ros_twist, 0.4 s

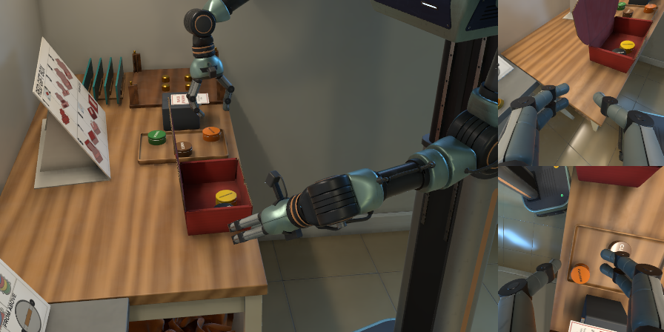R 307 -519 131, -5 18 -98, 99 -12 -7, 56, tips 0 -37 145, 12 36 146, -12 35 146. L 486 43 144, 29 -73 -62, -96 -23 -17, 34, tips 0 26 146, 12 -25 147, -12 -25 147. Base. Camera 922 894 834, -40 -77 -50, -89 46 0

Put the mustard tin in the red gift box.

right_twist: {linear: {x: -0.036, y: -0.110, z: -0.010}, angular: {x: -0.03, y: 0.06, z: 1.11}}
right_gripper: {position: 0.056}
right_thumb: {thumb_x: 0.000, thumb_y: 0.000, thumb_z: 0.000}
right_index: {index_x: 0.000, index_y: 0.000, index_z: 0.000}
right_middle: {middle_x: 0.000, middle_y: 0.000, middle_z: 0.000}
left_twist: {linear: {x: 0.000, y: 0.000, z: 0.000}, angular: {x: 0.00, y: 0.00, z: 0.00}}
left_gripper: {position: 0.035}
left_thumb: {thumb_x: 0.000, thumb_y: 0.000, thumb_z: 0.000}
left_index: {index_x: 0.000, index_y: 0.000, index_z: 0.000}
left_middle: {middle_x: 0.000, middle_y: 0.000, middle_z: 0.000}
cmd_vel: {linear: {x: 0.000, y: 0.000}, angular: {z: 0.000}}
